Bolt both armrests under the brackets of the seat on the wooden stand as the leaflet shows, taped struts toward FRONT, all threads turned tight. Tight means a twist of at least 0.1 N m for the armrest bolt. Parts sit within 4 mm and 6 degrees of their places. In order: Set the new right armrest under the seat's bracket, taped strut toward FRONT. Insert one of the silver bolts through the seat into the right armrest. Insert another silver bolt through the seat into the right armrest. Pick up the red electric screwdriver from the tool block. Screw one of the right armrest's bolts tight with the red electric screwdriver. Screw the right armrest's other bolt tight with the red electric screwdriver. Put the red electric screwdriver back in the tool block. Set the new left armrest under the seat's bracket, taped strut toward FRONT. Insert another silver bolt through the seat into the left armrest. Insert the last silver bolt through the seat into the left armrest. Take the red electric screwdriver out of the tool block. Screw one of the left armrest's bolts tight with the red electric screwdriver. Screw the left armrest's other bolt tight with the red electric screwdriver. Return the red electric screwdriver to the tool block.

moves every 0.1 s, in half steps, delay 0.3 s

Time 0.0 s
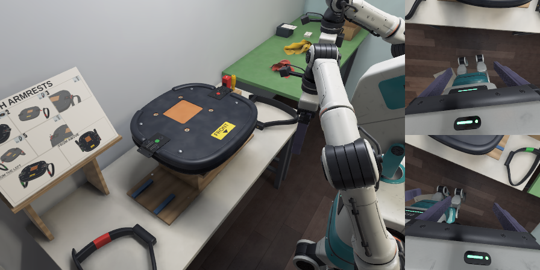C542 R598634470500600500543500590128e664603464 L570649408500600500543500590128e564599336

hold
R500494500 L500494500
R500480500e500482500 L500480500e500482500
R500466500e500464500 L500466500e500464500
R500458500e502456501 L500458500e500456500
R500462500e502460501 L500462500e498458499
R500474500e501470503 L500474500e498470499
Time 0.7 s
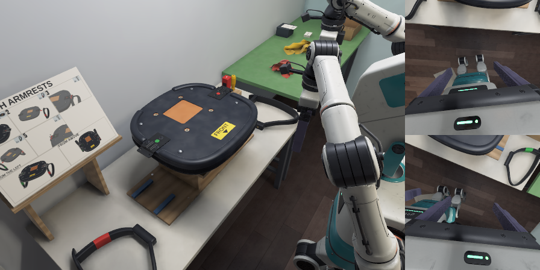C542 R598630470500600500543500590128e663599464 L570645409500600500543500590128e564596336

hold
hold
hold
hold
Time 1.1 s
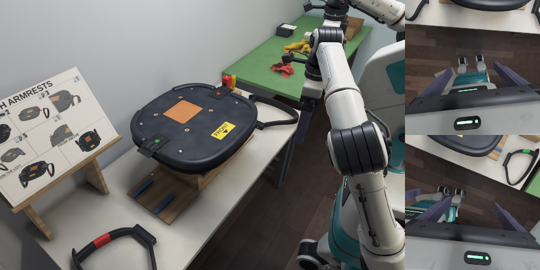C542 R598624470500600500543500590128e664593464 L570639408500600500543500590128e563589336

hold
B500500499
B502500493
B506500482
B509500470
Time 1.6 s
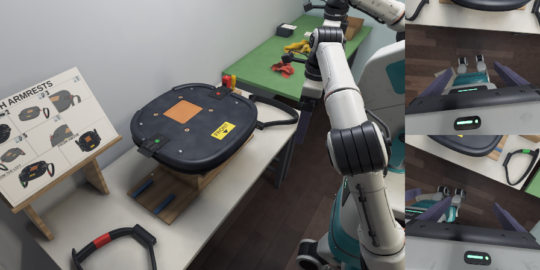C542 R598624470500600500543500590128e664593464 L570639409500600500543500590128e563589336

B512500460
R502500501 B515499450
R502500501 L502500501 B518499442
L501500503 B520499435
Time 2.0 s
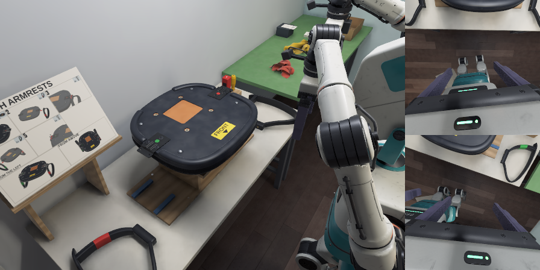C542 R603624474500600500551500586128e669593463 L570639415500600500551500586128e558589343

B521499430
B522498426
R502500501 B523498423
B523498422
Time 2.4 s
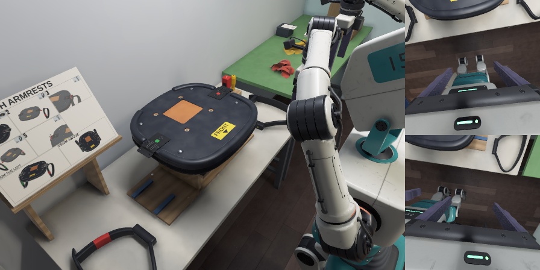C542 R618624482500600500566500575128e680593459 L574639431500600500566500575128e548589363

B523498424
B522499427
B521499431
B519499437
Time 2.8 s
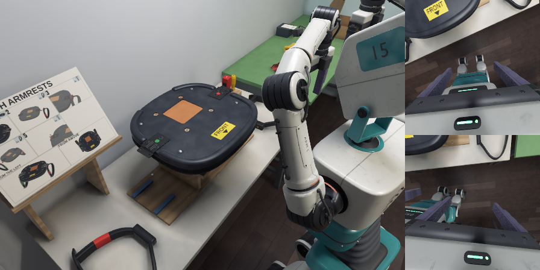C542 R637624488500600500582500557128e692593450 L583639448500600500582500557128e541589388

B516499445
B514499454
R499498497 B511500464
B508500474
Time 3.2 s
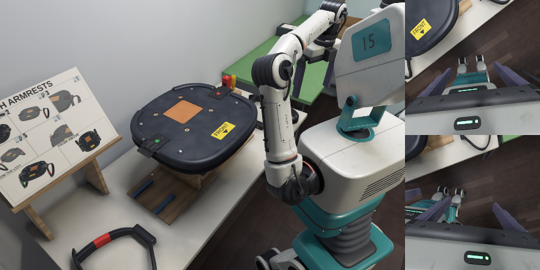C542 R654625489500600500592500540128e700593441 L592639461500600500592500540128e540589410

L498500499 B504500485
R498500499
hold
hold
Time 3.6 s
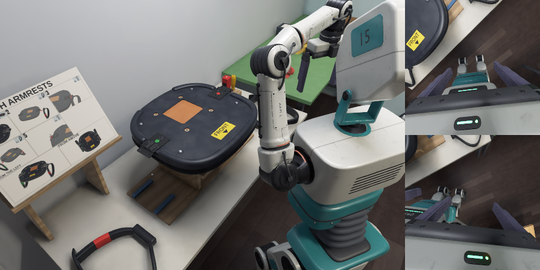C542 R660624488500600500595500533128e703593438 L597639465500600500595500533128e541589418

hold
L500500500
hold
hold
B501500502
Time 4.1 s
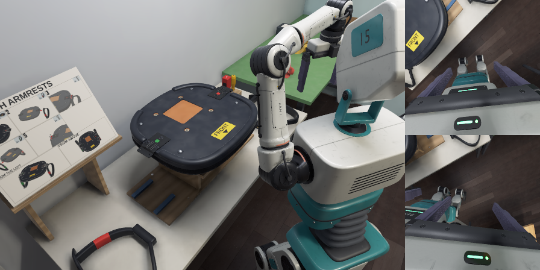C542 R660624488500600500595500532128e703593437 L597639465500600500595500532128e541589419

B506500509
B514500521
B523501534
R496502505 B531501546
B537502556
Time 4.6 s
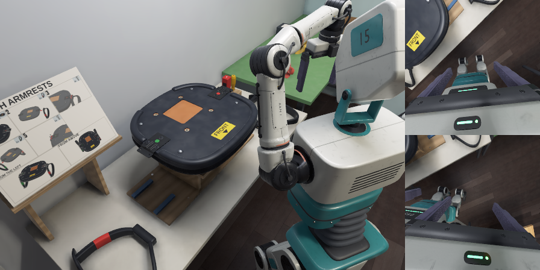C542 R657624492500600500594500535128e701593443 L594639467500600500594500535128e539589419

R497500503 L497500501 B542502564
R496500501 B546503569
B549503573
B550504575
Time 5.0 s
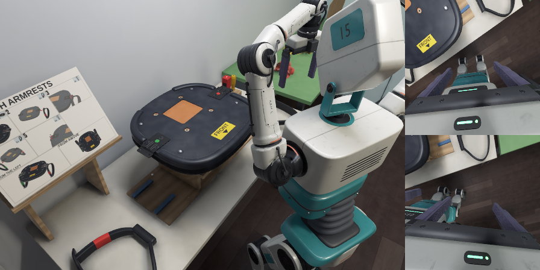C542 R633624513500600500587500550128e684593471 L576639478500600500587500550128e529589422

B549504575
L499500497 B547503572
B544503567
B539502560
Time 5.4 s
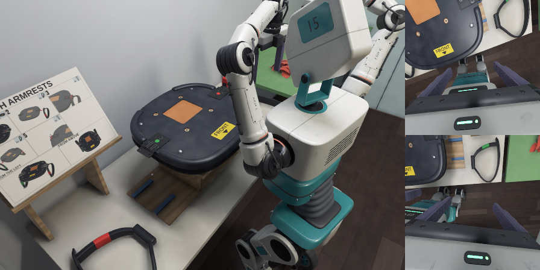C542 R600625532500600500575500566128e663592498 L551639487500600500575500566128e518589422

B534502551
B527501540
R504498499 B519501529
B510500517
